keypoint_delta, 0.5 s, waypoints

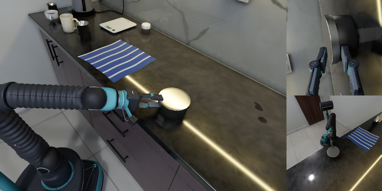R 79 482 468, 93 28 26, -27 96 -7, 28. Camera 539, 4 70 72, 100 -6 0

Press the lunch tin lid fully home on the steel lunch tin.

R456441488510504504463571491
